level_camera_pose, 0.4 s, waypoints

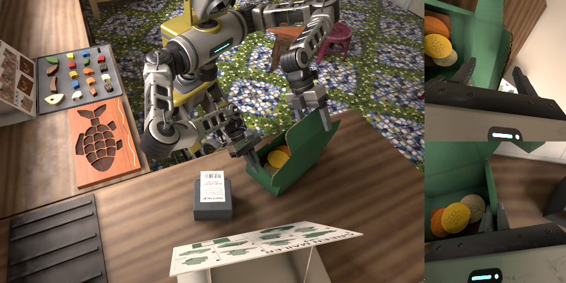R 154 803 557, 48 69 -54, -75 0 -66, 9. L 314 628 588, 41 79 -45, 52 -61 -60, 76. Base. Camera 867, 0 77 64, 100 0 0
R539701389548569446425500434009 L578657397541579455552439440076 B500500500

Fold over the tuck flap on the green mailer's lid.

R539701389548570447426500433000 L575651400541579454552438441076
